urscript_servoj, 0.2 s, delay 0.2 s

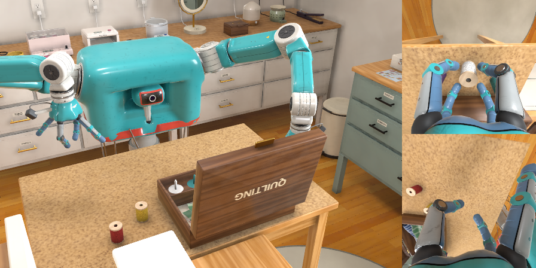R joints 106 86 -75 122 -63 94 94, 364 -296 199, 1 0 -100, -82 57 -1, 29, tips 0 -21 123, 96 0 108, 0 21 123, -96 0 109. L joints 108 65 -116 84 -63 67 77, 531 351 49, 0 0 -100, 67 74 0, 48, tips 0 29 123, 32 0 123, 0 -32 123, -31 0 123. Torso joints 339. Base. Camera 1425 -346 794, -80 33 -50, 39 92 0
servoj([1.8489, 1.4992, -1.3171, 2.1215, -1.1081, 1.6418, 1.6447]) # right
rq_move(197) # right
set_thumb([0.000, -0.021, 0.123]) # right
set_index([0.096, 0.000, 0.108]) # right
set_middle([0.000, 0.021, 0.123]) # right
set_ring([-0.096, 0.000, 0.109]) # right
servoj([1.8906, 1.1320, -2.0303, 1.4743, -1.1027, 1.1664, 1.3431]) # left
rq_move(158) # left
set_thumb([0.000, 0.029, 0.123]) # left
set_index([0.032, 0.000, 0.123]) # left
set_middle([0.000, -0.032, 0.123]) # left
set_ring([-0.031, 0.000, 0.123]) # left
set_torso([0.339])
set_base([0.000, 0.000, 0.0000])

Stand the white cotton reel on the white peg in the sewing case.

rq_move(196) # right
servoj([1.8697, 1.1261, -2.0328, 1.4797, -1.1142, 1.1409, 1.3510]) # left
rq_move(191) # left
set_thumb([0.000, 0.020, 0.123]) # left
set_index([0.024, 0.000, 0.123]) # left
set_middle([0.000, -0.024, 0.123]) # left
set_ring([-0.022, 0.000, 0.123]) # left
set_base([0.000, 0.000, -0.0002])
